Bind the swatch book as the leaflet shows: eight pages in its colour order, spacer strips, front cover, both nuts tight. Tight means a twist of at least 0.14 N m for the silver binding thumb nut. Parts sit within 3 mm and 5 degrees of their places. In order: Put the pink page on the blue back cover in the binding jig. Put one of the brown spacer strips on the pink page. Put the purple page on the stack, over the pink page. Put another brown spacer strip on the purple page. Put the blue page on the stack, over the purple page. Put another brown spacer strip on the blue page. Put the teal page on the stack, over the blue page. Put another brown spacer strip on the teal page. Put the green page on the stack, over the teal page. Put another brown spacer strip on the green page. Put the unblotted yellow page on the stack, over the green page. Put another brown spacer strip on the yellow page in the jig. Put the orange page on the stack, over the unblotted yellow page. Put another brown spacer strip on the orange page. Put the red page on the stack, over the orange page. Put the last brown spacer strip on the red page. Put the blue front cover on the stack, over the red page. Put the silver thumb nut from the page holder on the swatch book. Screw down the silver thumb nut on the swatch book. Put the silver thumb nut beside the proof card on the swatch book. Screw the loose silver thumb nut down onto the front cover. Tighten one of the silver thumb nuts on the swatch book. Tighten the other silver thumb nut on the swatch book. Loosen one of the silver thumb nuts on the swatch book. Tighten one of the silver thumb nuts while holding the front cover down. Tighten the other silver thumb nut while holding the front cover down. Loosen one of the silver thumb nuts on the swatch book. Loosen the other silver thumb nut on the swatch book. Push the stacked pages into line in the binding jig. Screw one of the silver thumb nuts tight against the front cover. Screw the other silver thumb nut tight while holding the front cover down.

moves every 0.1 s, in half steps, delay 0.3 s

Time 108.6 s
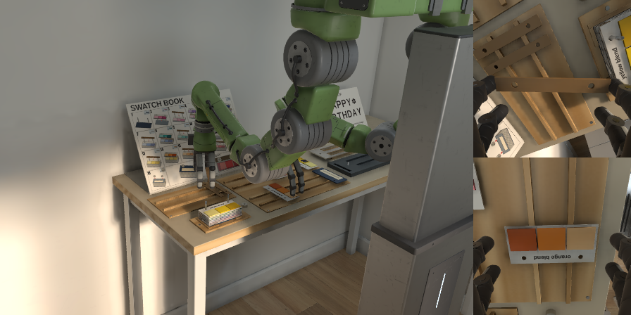C523 R541667598500600500561500421125t518430646i518570647m482570647r482430647e606613556 L479655581500600501511501401116t518566647i518435646m482442648r482558648e520617520

L515500467500550500500t500497501i500506501m500495499r500505499
L515500467498550499500i500505501
L515500467498550499500m500497499r500503499
L516498470500550500500t500497500i500504501
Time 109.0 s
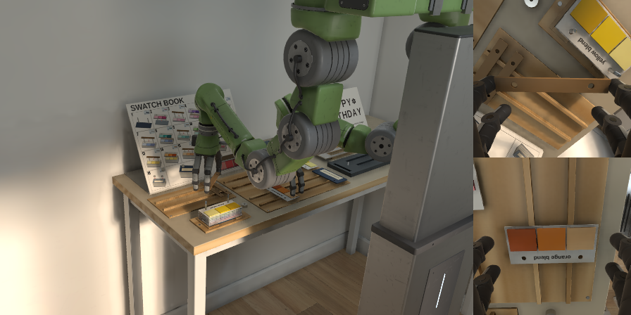C523 R541667598500600500561500421125t518430646i518570647m482570647r482430647e606613557 L482655574500600500473500404116t518567646i518434646m482443648r482556648e524617514

L515500472500548500500m500498500r500502500
L513504473500542500500
L510512478500534500500m500499500
L507520488498520499500i500503501
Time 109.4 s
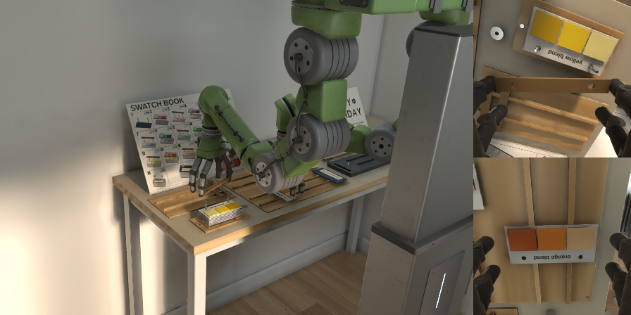C523 R541667598500600500561500421125t518430646i518570647m482570647r482430647e606613557 L485655568500600500439500421117t518567646i518435646m482439647r482560647e528617508

L505522496498508499500
L503514499
Lt500498501m500499500r500501500
L501498498
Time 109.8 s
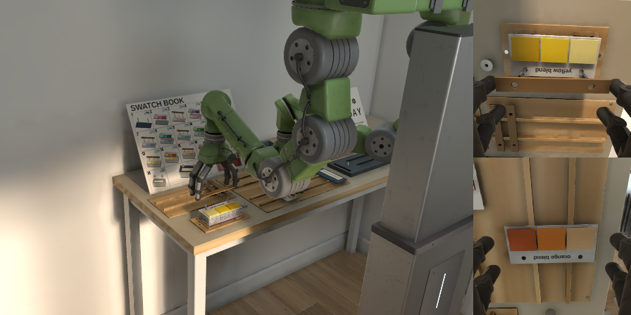C523 R541667598500600500561500421125t518430646i518570647m482570647r482430647e606613557 L487658563500600500421500439117t518567646i518434646m482438647r482562647e531617504

hold
L501500498t500496501i500505501m500501500r500498500
L501508498t500495501i500507501m500503500r500496500
L501516498m500504500
R500508500 L503518499
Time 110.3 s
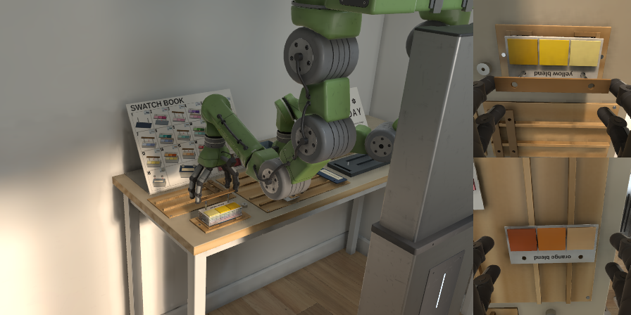C523 R541667598500600500561500421125t518430646i518570647m482570647r482430647e606613557 L487660563500600500420500439117t518567646i518434646m482437647r482562647e531618503

R501516498 L503516499t500496501i500505501m500500501r500501500
R503522499 L501514498t500497501m500499500
R503526499 L501514498m500498500r500502500
R501524498 L501518498i500504502
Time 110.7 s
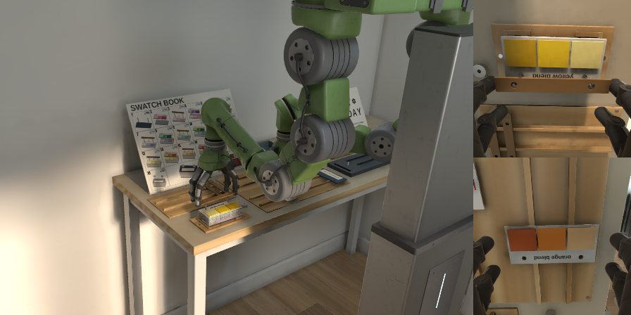C523 R541668598500600500561500421125t518430646i518570647m482570647r482430647e606613557 L487663563500600500420500439116t518567646i518435646m482440647r482559647e531619503

R501518498 L503522499502500501500t500497501m500498500
R501508498 L503514499i500504501r500501500
R503502499 Li500504501r500502500
L502500496r500501500
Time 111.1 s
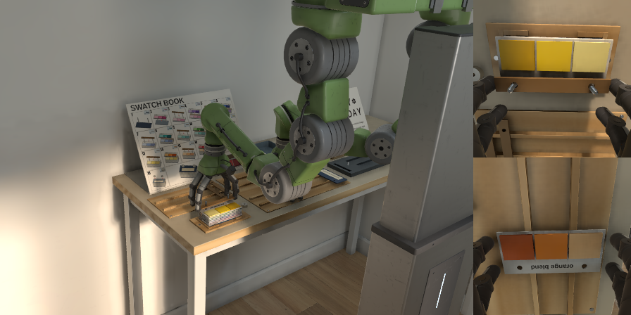C523 R541674598500600500561500421125t518430646i518570647m482570647r482430647e606615556 L487667563500600500420500439117t518567646i518434646m482439647r482561647e531620502

Rt500503500i500498500m500497500r500503500 Lt500498501i500503501
Rt500506500i500495500m500495500r500505500 Lt500499500i500501500r500499500
Rm500495500r500505500 Lt500501500i500499500
Rt500504500i500496500m500495500r500505500 Lt500502500m500498500r500501500
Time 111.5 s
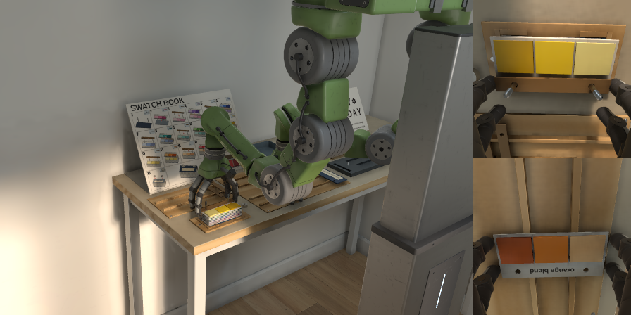C523 R541675598500600500561500421125t518430646i518570647m482570647r482430647e606615556 L487669563500600500420500439117t518567646i518434646m482437647r482562647e532621502

Rt500501501i500497501m500496501r500504501 Lt500502500i500498500m500497500r500503500
Rt500505503i500490503m500490503r500509503 Lt500503500i500498500m500497500r500504500
Rt500505502 Lt500505500i500495500m500494500r500507500
Ri500491502r500510502 Lt500503500i500497501r500507500
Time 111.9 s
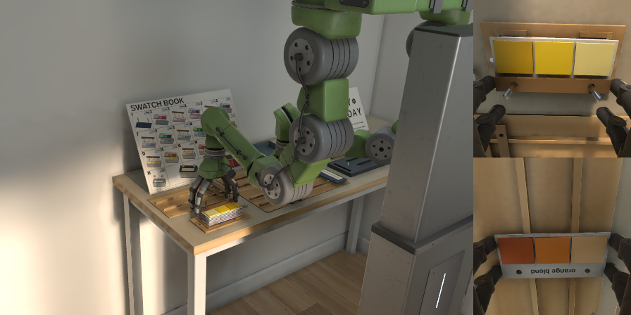C523 R541675598500600500561500421117t518434646i518567646m482567646r482434646e606615556 L487669563500600500420500439121t518569646i518433646m482436647r482562647e532621502

Ri500492502
Lt500498500m500498499
hold
hold
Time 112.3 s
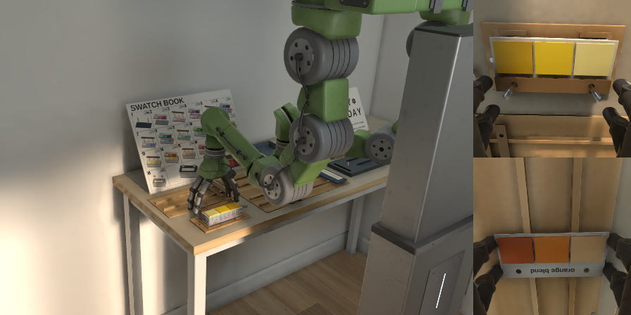C523 R541675598500600500561500421116t518434647i518566647m482566647r482434647e606615556 L487669563500600500420500439126t518573646i518428647m482430647r482571647e532621502

R501486498 L503488499m500499500
R501472498 L503474499r500500499
R497454494500504500500 L501456498
R489442487500512500500 L496446495500498500500
R470450472500530500500 L474450481498486499500r500501500
R452464458498544499500 L449462463498472499500
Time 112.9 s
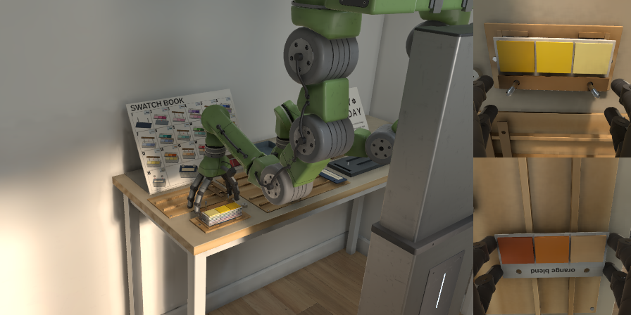C523 R541672598500600500561500421116t518434647i518566647m482566647r482434647e606614556 L487666563500600500420500439126t518571646i518428647m482428646r482571647e532620502

R444472452498550499500 L429480450500462500500
R444474449500552500500 L419494444500456500500
R444478449500552500500 L417498443499454502500
R445480450500552500500 L421500444497454501500
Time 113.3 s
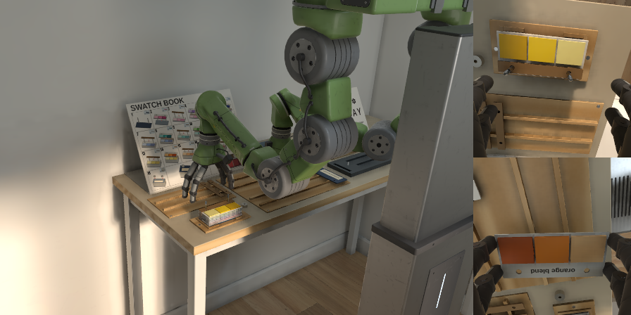C523 R535662592500600500543500410116t518434647i518566647m482566647r482434647e602612557 L481656559500600500427500431126t518571646i518428647m482428647r482572646e529617503

R447484451499552502500e459488496 L423498445499456502500
R447488451499552502500 L427498447499458502500
R447492451499552502500 L436496454499464502500
R445496450499554502500 L448498462499470502500
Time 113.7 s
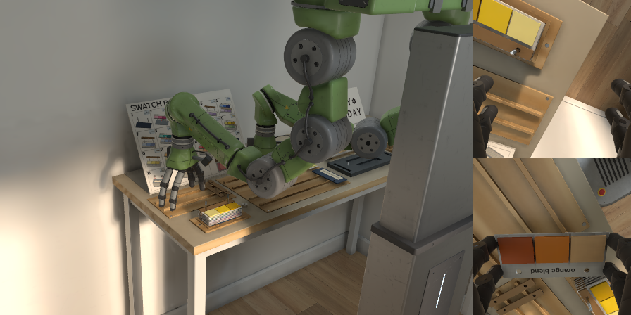C523 R522657581501600501505501400116t518434647i518566647m482566647r482434647e593611556 L463656547501600500454500411126t518571646i518428647m482428647r482572647e522616503

R447498451499554502500 L462498473499478502500
R447498451499552502500 L477496483499486502500
R449498452499552502500 L491496491
R451498453499550502500
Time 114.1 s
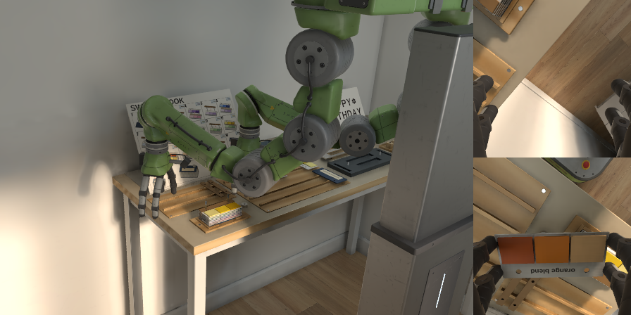C523 R510656570501600501466501406116t518434647i518566647m482566647r482434647e584609555 L449656537501600500481500402126t518571646i518428647m482428647r482572647e514615503

R457504458499544502500
R465512468499534502500
R480520482499520502500
R494522494500508504500
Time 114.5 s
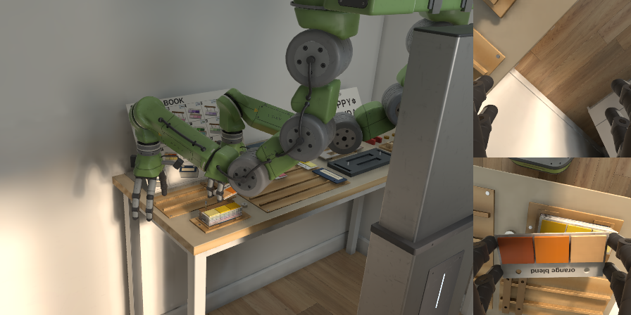C523 R498656560501600501432501426116t518434647i518566647m482566647r482434647e573606552 L445655534500600500487500401126t518571646i518428647m482428647r482572647e512615503

R503514499
R504504500499500502500
hold
hold
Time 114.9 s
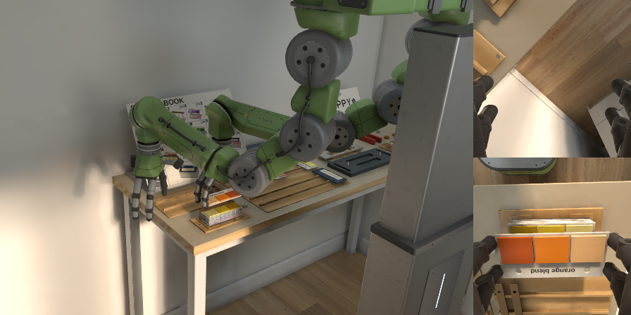C523 R492660555501600500420501439116t518434647i518566647m482566647r482434647e569605550 L445656535500600500487500401126t518571646i518428647m482428647r482572647e512615503

R504506500
R504512500
R504516500
R503514499
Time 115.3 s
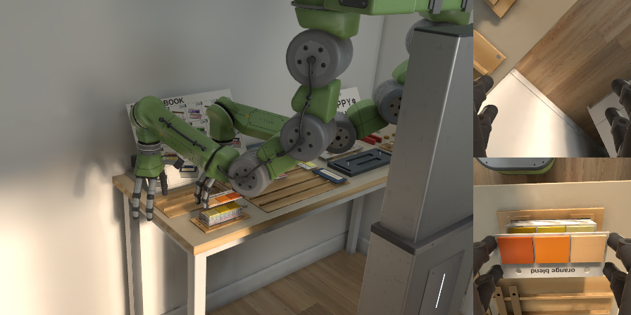C523 R492660555500600500420500439116t518434647i518566647m482566647r482434647e569605550 L445655535500600500487500401126t518571646i518428647m482428647r482572647e512615503

R503514499
R503514499
R502516501
R502516501t500503501i500494502m500493502r500508502
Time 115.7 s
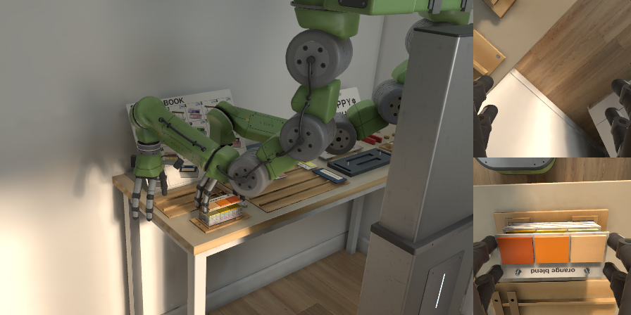C523 R493664555500600500420500439116t518434647i518566647m482566647r482434647e570606550 L445655535500600500487500401126t518571646i518428647m482428647r482572647e512615503

Rt500501501i500498501m500498501r500503501
R503502499t500499500i500501500m500501500r500499500
Rt500499500i500501500m500501500r500499500
Rt500498500i500502500m500502500r500498500
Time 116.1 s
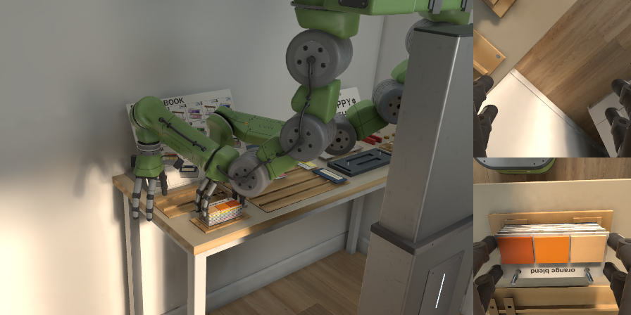C523 R492667555500600500420500439116t518434647i518566647m482566647r482434647e570607550 L445655535500600500487500401126t518571646i518428647m482428647r482572647e512615503

Rt500498500i500502500m500502500r500498500
Rt500498500r500498500
Rm500501500r500498500
Rt500499500
Ri500501500
hold
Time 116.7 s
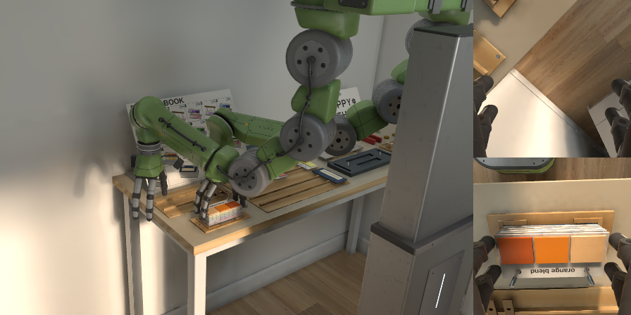C523 R492668555500600500420500439124t518430647i518570647m482570647r482430646e570607550 L445655535500600500487500401126t518571646i518428647m482428647r482572647e512615503

hold
R503486499 L508498511500496500500
R504470500 L516498525500490500500
R506450506500498500500 L527498542500484500500
R510440515500492500500 L537498557500478500500
R525454543500476500500 L545498572500472500500
R541476575501458498500 L550498584502468501500
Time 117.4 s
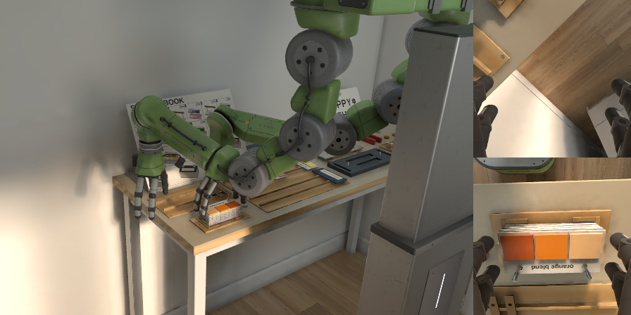C523 R492665555500600500420500439125t518430647i518571647m482570647r482429646e570607550 L446656537500600500490500400126t518571646i518428647m482428647r482572647e513615504

R552492592501450498500 L556498590502468501500
R554498598501446498500 L557498592500466500500
R552502597501446498500 L556498590500466500500
R553504595501448498500 L556498590503466499500
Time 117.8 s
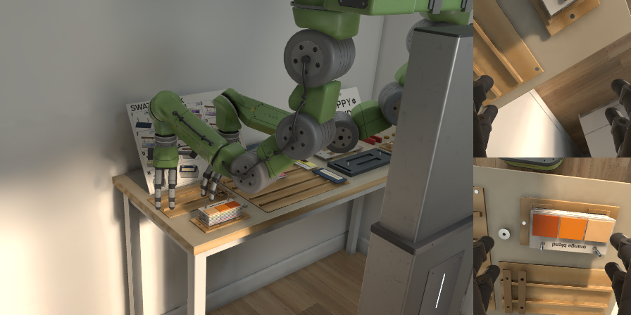C523 R497656564500600500432500426125t518430647i518571647m482570647r482429646e573606554 L455656552500600500510500401126t518571646i518428647m482428647r482572647e515616509

R553506595501448498500 L556498590503466499500
R551508594500446500500 L556498590502466501500
R553512595500446500500 L554500589502466501500
R553516595503448499500 L550508584503468499500
